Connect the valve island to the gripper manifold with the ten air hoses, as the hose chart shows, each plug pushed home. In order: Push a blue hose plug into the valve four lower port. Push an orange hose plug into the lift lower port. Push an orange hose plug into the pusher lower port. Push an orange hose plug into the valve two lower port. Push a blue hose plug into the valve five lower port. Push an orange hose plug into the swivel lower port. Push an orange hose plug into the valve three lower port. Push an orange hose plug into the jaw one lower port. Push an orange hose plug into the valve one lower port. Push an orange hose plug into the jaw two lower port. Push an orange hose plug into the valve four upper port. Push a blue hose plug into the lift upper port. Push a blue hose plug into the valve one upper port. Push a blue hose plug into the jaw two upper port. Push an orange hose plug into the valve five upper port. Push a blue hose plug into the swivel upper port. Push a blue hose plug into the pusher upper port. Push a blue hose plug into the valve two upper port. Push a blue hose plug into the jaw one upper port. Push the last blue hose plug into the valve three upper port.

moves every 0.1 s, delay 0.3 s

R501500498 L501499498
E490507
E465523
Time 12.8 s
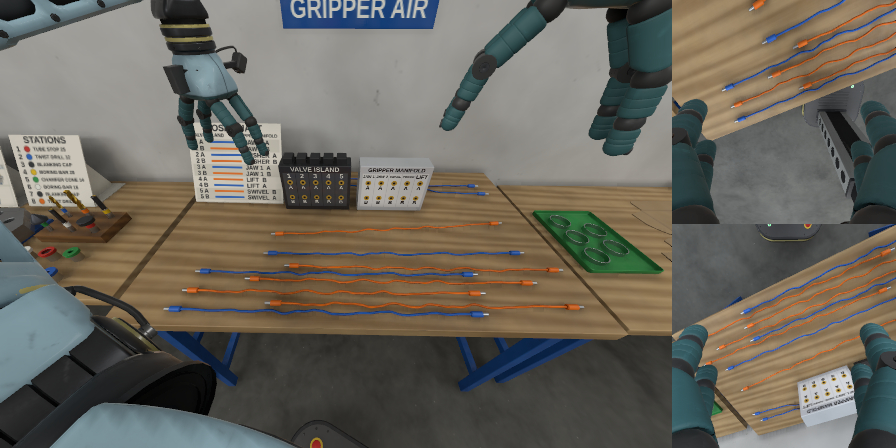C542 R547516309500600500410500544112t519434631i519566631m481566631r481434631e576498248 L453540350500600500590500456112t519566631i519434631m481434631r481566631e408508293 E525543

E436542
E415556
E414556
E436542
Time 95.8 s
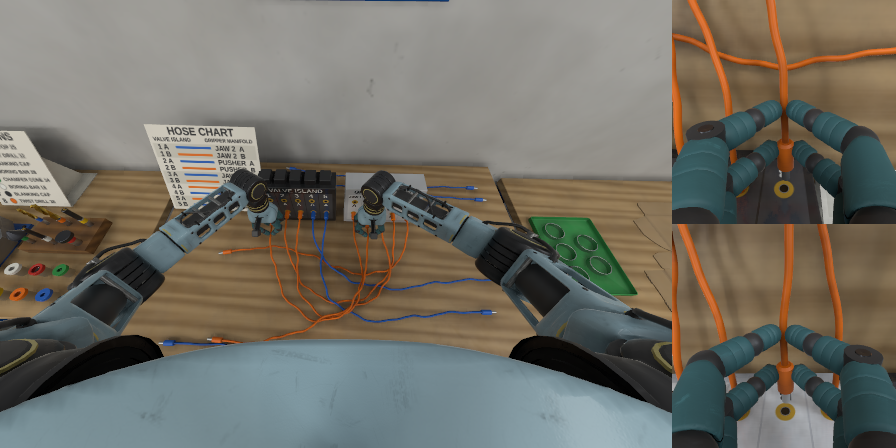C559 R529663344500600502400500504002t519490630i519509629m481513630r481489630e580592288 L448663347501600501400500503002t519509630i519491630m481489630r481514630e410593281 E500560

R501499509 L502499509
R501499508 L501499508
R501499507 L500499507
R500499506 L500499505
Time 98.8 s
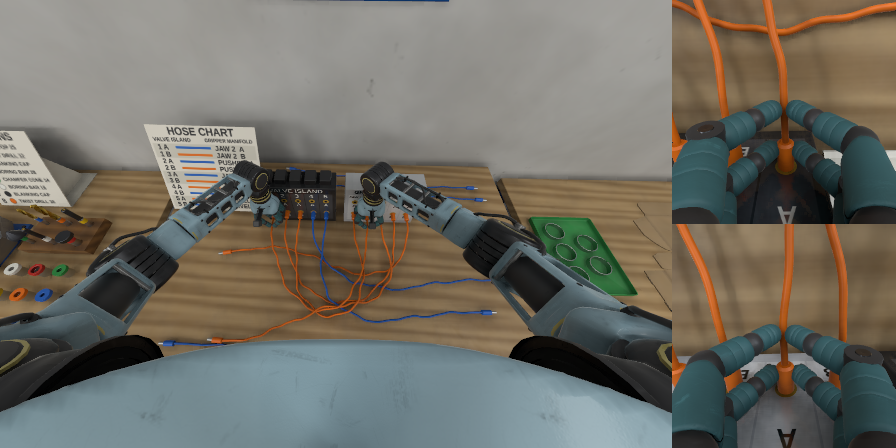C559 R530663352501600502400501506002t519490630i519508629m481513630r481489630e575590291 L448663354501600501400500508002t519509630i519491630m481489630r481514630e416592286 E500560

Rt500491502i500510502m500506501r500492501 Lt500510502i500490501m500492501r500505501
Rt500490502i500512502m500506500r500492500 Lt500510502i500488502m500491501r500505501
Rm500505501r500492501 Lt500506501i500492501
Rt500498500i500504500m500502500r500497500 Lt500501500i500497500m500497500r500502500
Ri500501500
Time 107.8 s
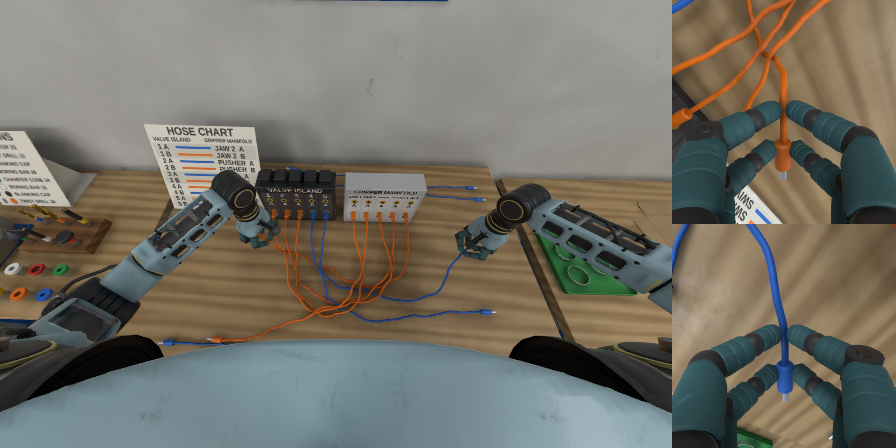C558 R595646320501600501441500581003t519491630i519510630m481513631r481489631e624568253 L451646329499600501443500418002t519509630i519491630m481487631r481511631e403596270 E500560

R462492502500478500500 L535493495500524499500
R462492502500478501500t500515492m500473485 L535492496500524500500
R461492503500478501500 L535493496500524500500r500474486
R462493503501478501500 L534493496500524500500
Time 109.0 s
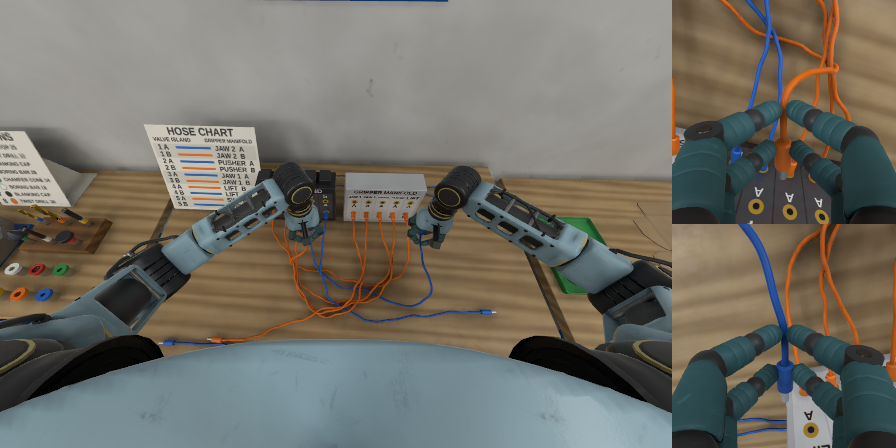C558 R563643329500600501402500520002t519491630i519510630m481513631r481489631e611582270 L482642332500600501401500486002t519509630i519491630m481487631r481511631e421595286 E500560

R501505526501495500500m500473485 L499505528501506499500t500485492
L499502516
Rm500472485 Lm500526486
Rt500516492
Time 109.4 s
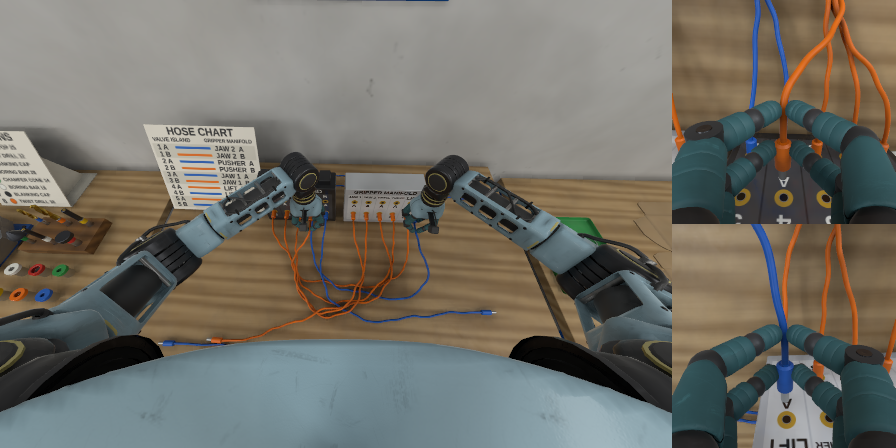C559 R563646341500600501400500505002t519491630i519510630m481513631r481489631e605584276 L482646343500600500400500503002t519509630i519491630m481487631r481511631e426592290 E500560

L499499500501500500500m500527486
hold
Li500523487
hold
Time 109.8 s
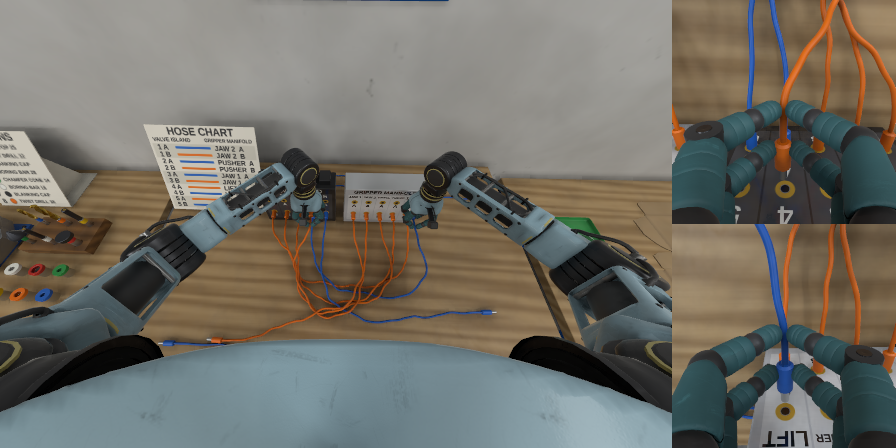C559 R563646343500600502400500505002t519491630i519510630m481513631r481489631e604584277 L482647345500600501400500503002t519508630i519491630m481487631r481511631e427592292 E500560

Rt500515492
R500499499
hold
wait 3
R499499503500499500500 L499500504
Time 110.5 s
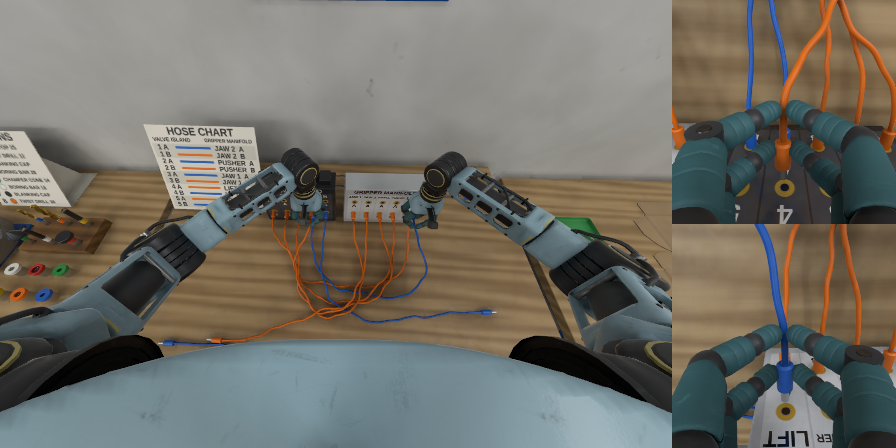C559 R563647343500600502400500505002t519491630i519510630m481513631r481489631e605584277 L482647346500600501400500503002t519508630i519490630m481487631r481511631e427592292 E500560

R500498508500498500500 L498500508501500501500
R500498509 L498500510
R500498509 L499500509
R500498507 L499499507
R500499506 L500499506
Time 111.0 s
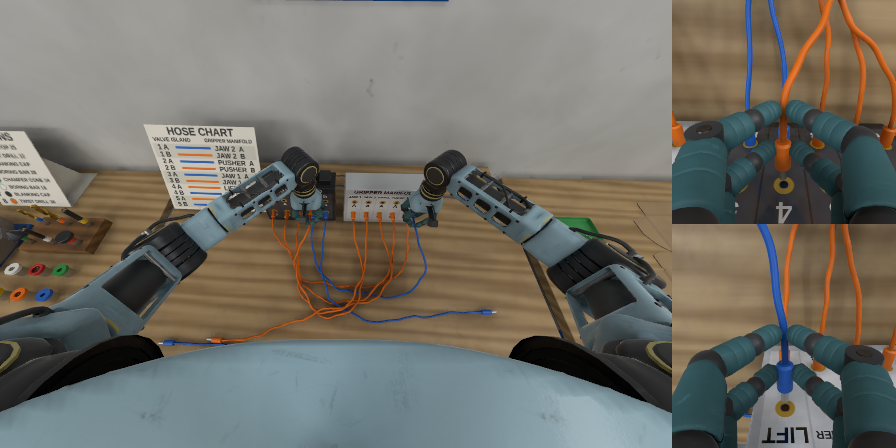C559 R563646345500600502400500503002t519491630i519510630m481513631r481489631e603584278 L482647348500600502400500503002t519508630i519490630m481487631r481511631e428591293 E500560

R499499505 L499499506
R499499505 L500499505
hold
hold
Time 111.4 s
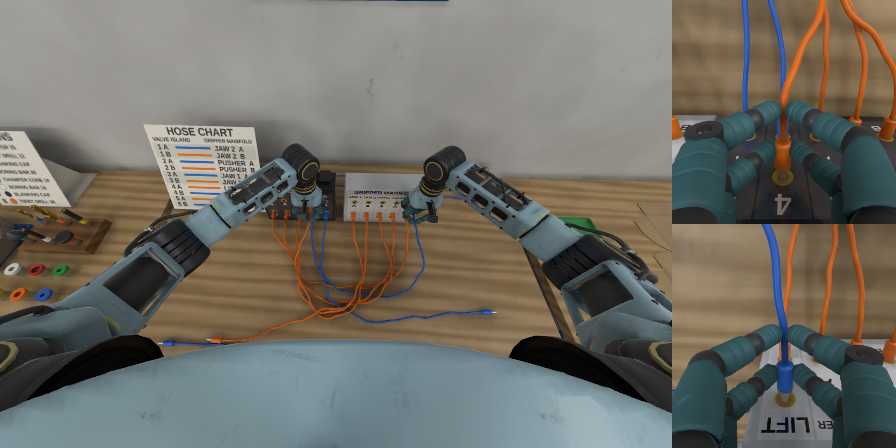C559 R564646347500600502400500503002t519491630i519510630m481513631r481489631e602584280 L482647350499600502400499503002t519508630i519490630m481487631r481511631e429590294 E500560

L499500502
hold
hold
hold
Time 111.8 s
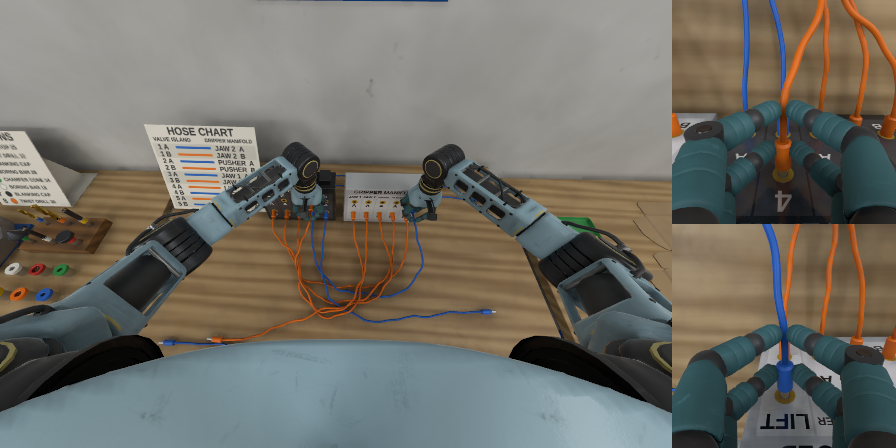C558 R564646348500600502400500503002t519491630i519510630m481513631r481489631e601584281 L482647351499600502400499503002t519508630i519490630m481487631r481511631e430590295 E500560

hold
hold
hold
R500499503 L499499503
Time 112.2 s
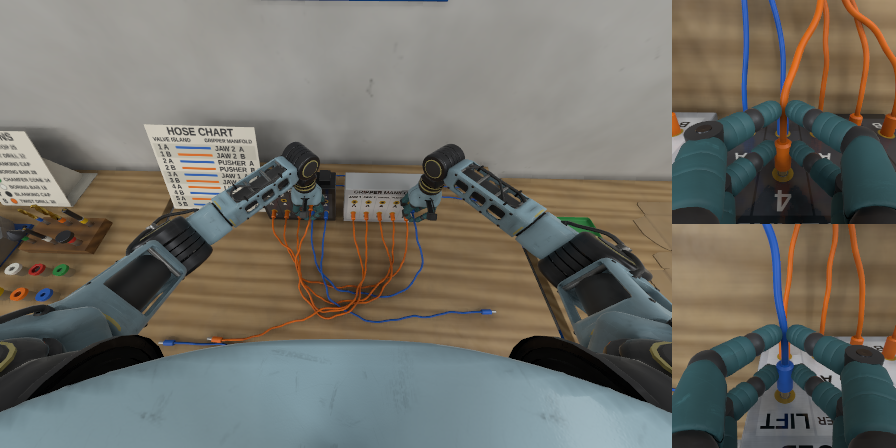C558 R563646348500600502400500503002t519491630i519510630m481513631r481489631e601584281 L482647352499600502400499504002t519508630i519490630m481487631r481511631e430590294 E500560

R500498506 L499499507
R500498511 L500500512
R500499516 L500500516
R500499516 L500500516
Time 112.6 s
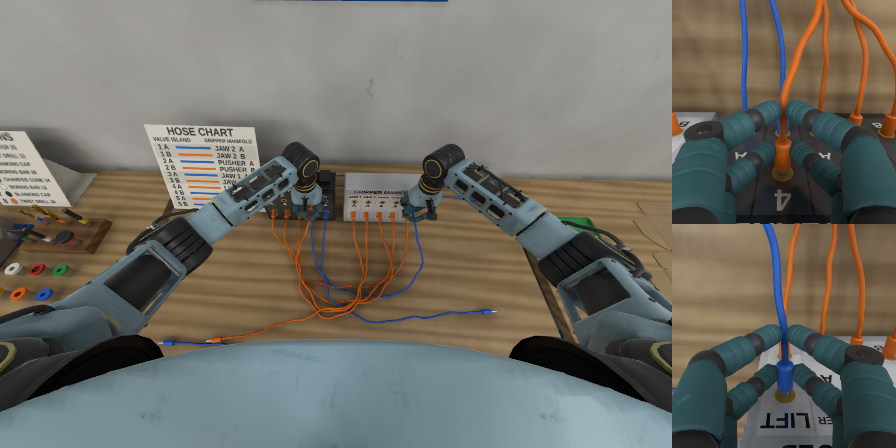C558 R564646349500600502400500503002t519491630i519510630m481513631r481489631e601584281 L482647352499600502400499504002t519508630i519490630m481487631r481511631e430590295 E500560

R500499515 L499500515
hold
L500501511
R500499506m500473485 L499501505
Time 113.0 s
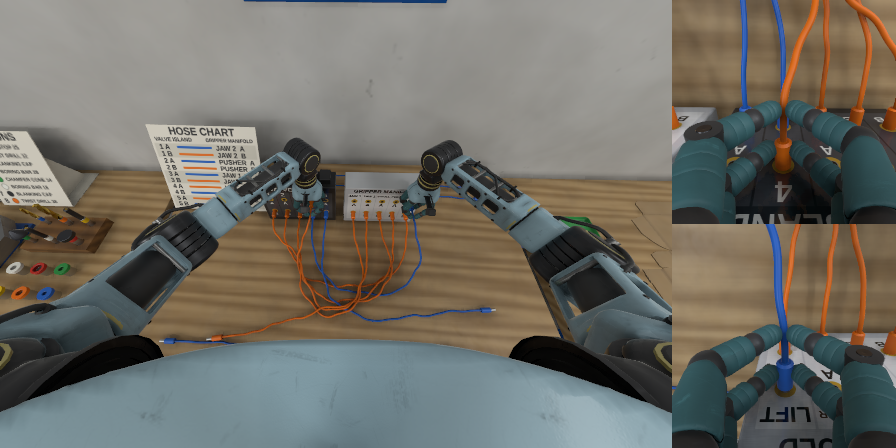C558 R564646353500600501400500503002t519491630i519510630m481513631r481489631e598584287 L482647357499600501400499504002t519508630i519490630m481487631r481511631e434588299 E500560

R500499500 L499501499
R500500499 L499501498
R499499499
R499499500
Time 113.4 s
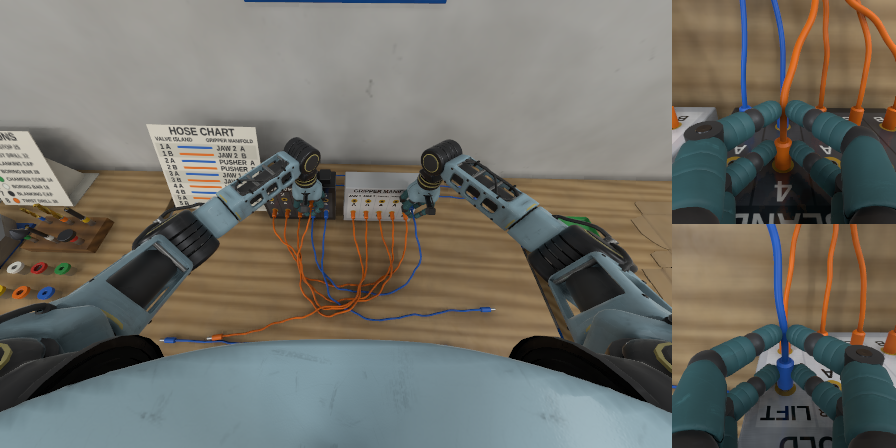C558 R564646353500600501400500503002t519491630i519510630m481513631r481489631e598584287 L482647357499600502400499504002t519508630i519490630m481487631r481511631e434588299 E500560

hold
Li500522488
hold
hold
hold
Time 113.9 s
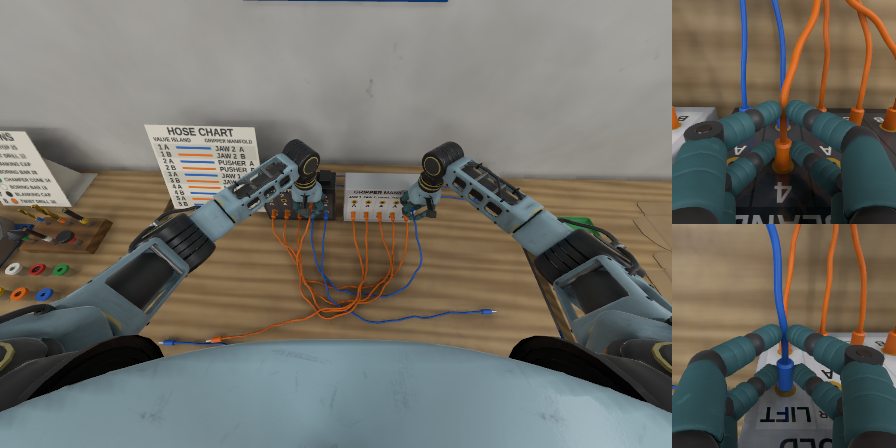C558 R564646351500600502400500503002t519491630i519510630m481513631r481489631e600584283 L482647354499600502400499503002t519508630i519490630m481487631r481512631e431589296 E500560

R500499503
R500499507
R500498510
R500498511
R500498510
hold
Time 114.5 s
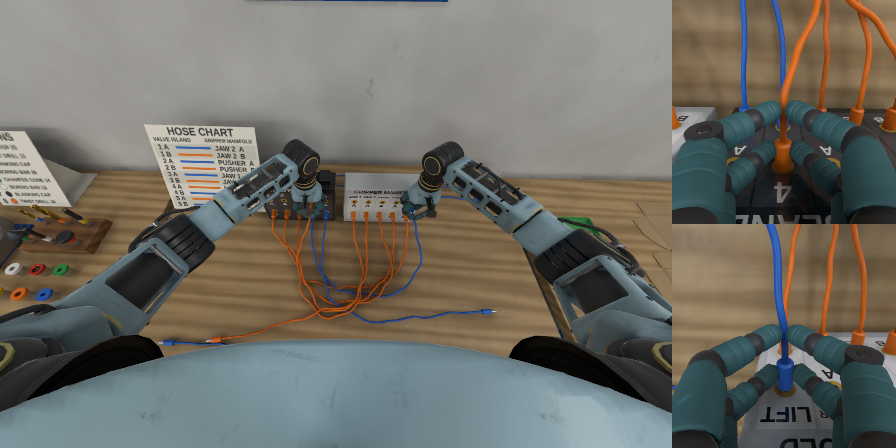C558 R564646351500600501400500503002t519491630i519510630m481513631r481489631e599584284 L482647354499600502400499503002t519508630i519490630m481487631r481511631e431589296 E500560

R500498503
R500498499
R500498496
Lm500526486
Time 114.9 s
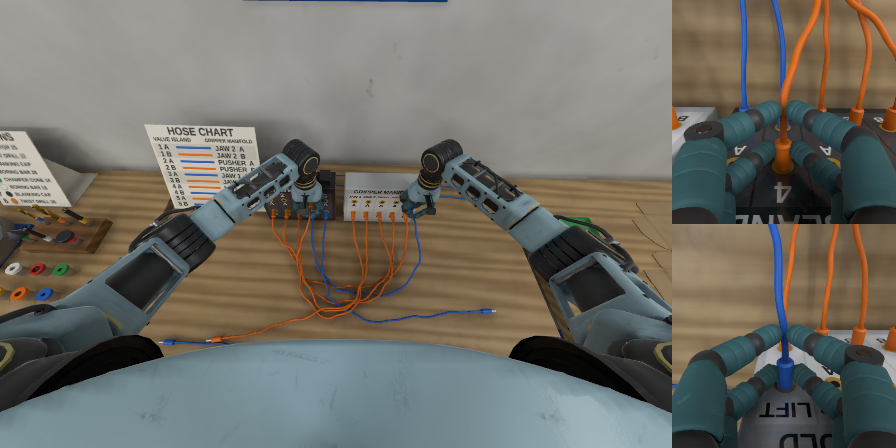C558 R564646353500600501400500503002t519491630i519510630m481513631r481489631e598584285 L482647355499600502400499503002t519508630i519490630m481487631r481511631e432589296 E500560

hold
hold
hold
Rt500513493i500480489m500476487r500523487 Lt499487494i500520490m500524488r500477488
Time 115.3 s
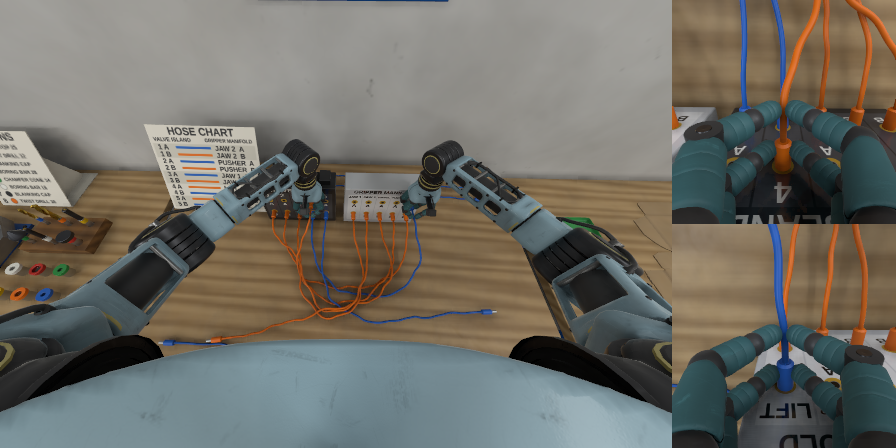C559 R564646351500600502400500503002t519491630i519510630m481513631r481489631e600584282 L482647354499600502400499504002t519508630i519490630m481487631r481511631e431589295 E500560

Rt500504497i500491495m500487493r500511494 Lt499496498i500509496m500513494r500489495
Rt500494500i500504500m500501498r500497499 Lt500507500i500496500m500499499r500502499
Rt500490501i500510501m500506500r500492500 Lt500510501i500491501m500494500r500507500
Rt500490502i500511502r500492501 Lt500511501i500489501m500494500r500508500
Ri500507502m500505501 Lt500506501i500493501m500494500r500507501
Rt500498501i500503501m500502501r500498501 Lm500498500r500503500
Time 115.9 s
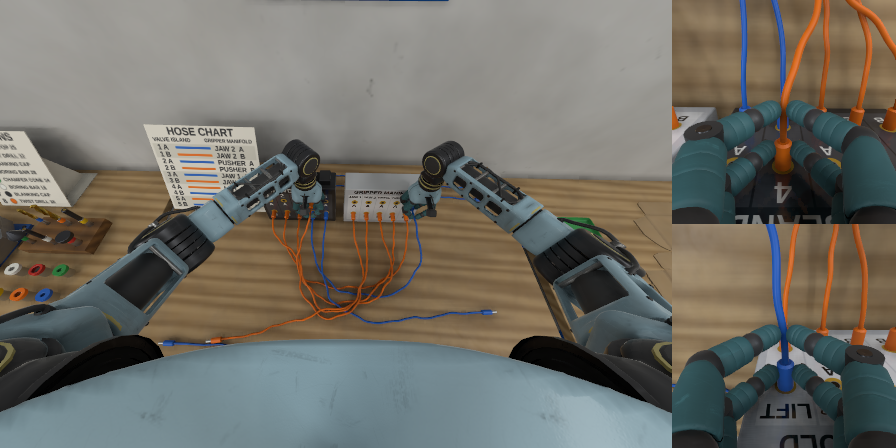C559 R564646351500600502400500503006t519488629i519511629m481515630r481487630e600584282 L482647353499600502400499504006t519512630i519489630m481485631r481513630e431589295 E500560

Rm500501500 Lt500499500r500500501
Rt500501500 Lt500499500r500499500
hold
R499496497 L499495497
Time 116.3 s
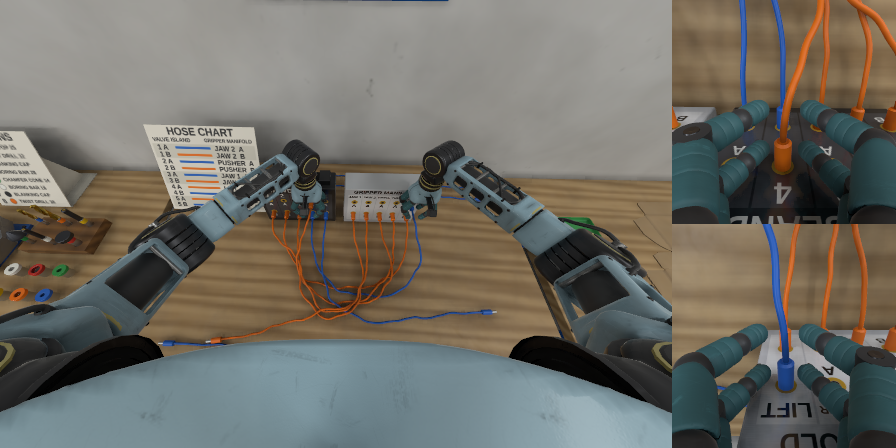C559 R564646351500600502400500503023t519481631i519519631m481519631r481481631e600584282 L482647354499600502400499503022t519519631i519481631m481480631r481519631e431589295 E500560

R499490495 L499487493
R500484489500502500500 L499480486500496500500
R500479482500506500500 L497477476500490500500
R500479475499510500500 L495478467499485500500
R501481468499515500500 L493482461499480500500
R502485464499518500500 L488487457498477500500
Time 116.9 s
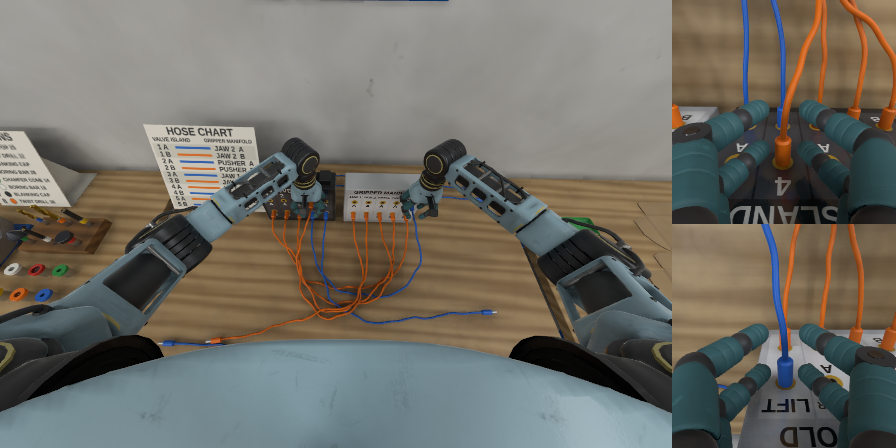C559 R564643349500600502400500504022t519481631i519519631m481519631r481481631e602583280 L482643351499600502400499501022t519519631i519481631m481480631r481519631e428589293 E500560

R502489462498520500500 L482492455498476500500
R502493461498520500500 L473497455498476500500
R502497460499521500500 L464502455499476500500
R501501458499521500500e519492477 L457506456499477500500
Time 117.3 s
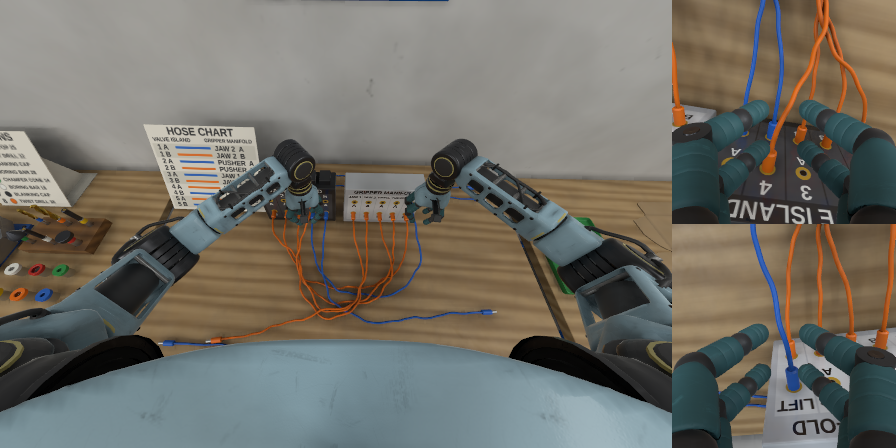C559 R564637339500600502402500521022t519481631i519519631m481519631r481481631e609582274 L479637339499600502402500479022t519519631i519481631m481480631r481519631e420593287 E500560

R501505457499521500500e518492476 L453509456499478500500
R501507457499521500500 L452510457499478500500e455494457
R502509457499521500500 L452510458499478500500
R502509457499521501500 L452510458499479500500
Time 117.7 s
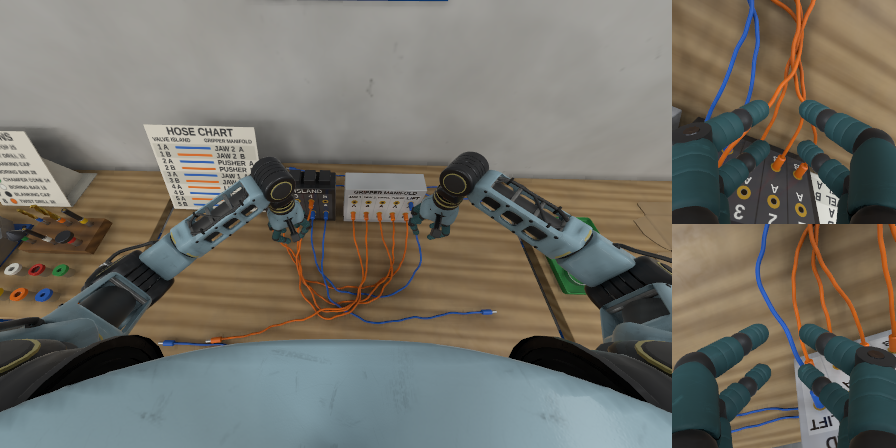C559 R565636326501600501410500543022t519481631i519519631m481519631r481481631e615579266 L468638325500600501411500454022t519519631i519481631m481480631r481519631e407596275 E500560

R502510457499520501500 L452510458499479500500
R502510457499520500500 L452510458499479500500
R502510457499520500500 L452509459499479501500
R503512457499520500500 L452509459499479501500
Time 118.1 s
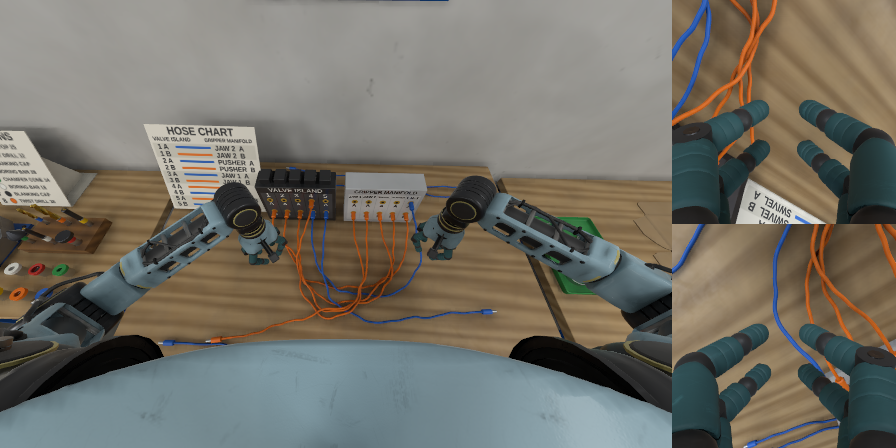C558 R565638314501600501421500561022t519481631i519519631m481519631r481481631e619577260 L454641314500600501423500436022t519519631i519481631m481480631r481519631e396593264 E500560

R503515457500521500500 L452509459499479501500
R503519457500521500500 L452509460500479500500
R503525458500520500500 L453509460500479500500
R504528459499520501500 L454509460500480500500
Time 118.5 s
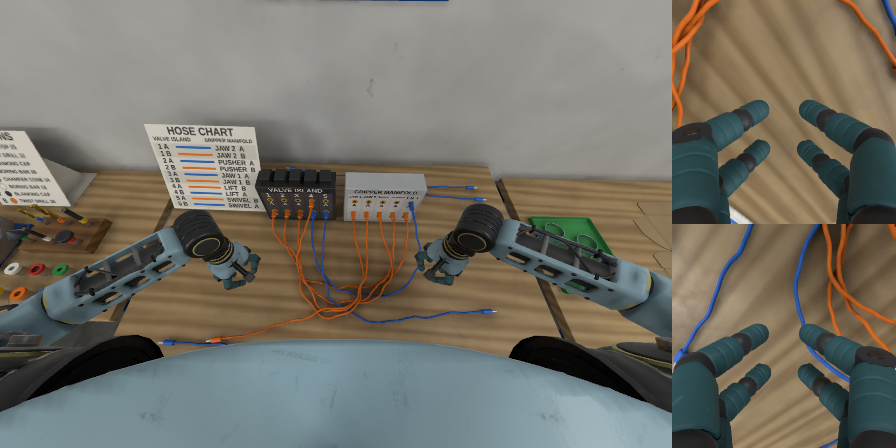C558 R566643299501600500439500579022t519481631i519519631m481519631r481481631e624570251 L436644299500600500444500417022t519519631i519481631m481480631r481519631e379573247 E500560

R504530459499520501500 L453508460499479500500e505414522
R505527458500520500500 L451509460499479499500
R504523457500520500500 L450510460499479499500
R504520456500520500500 L451516460499481500500
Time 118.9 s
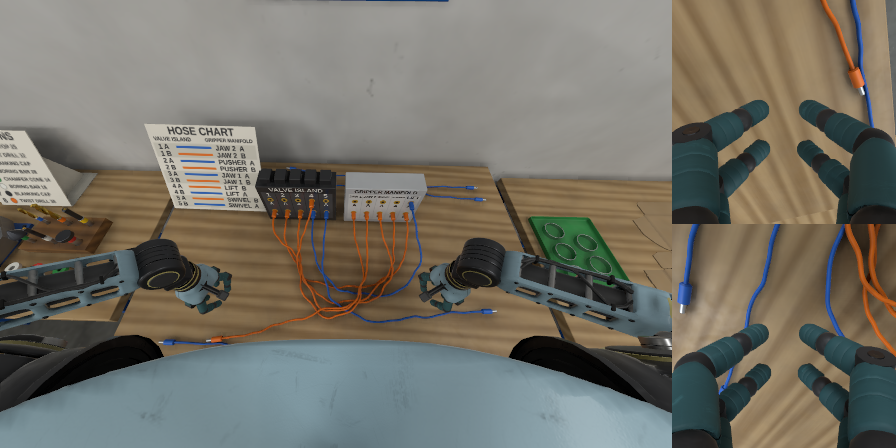C558 R567650287501600500457500590022t519481631i519519631m481519631r481481631e626567247 L422648288499600501462500407022t519519631i519481631m481480631r481519631e374547250 E500560

R504521456500520500500 L454524462500484500500
R504523457500518500500 L460530467500488500500
R504524460500515500500 L468533472500491500500
R504520465500511500500 L475531478499494501500
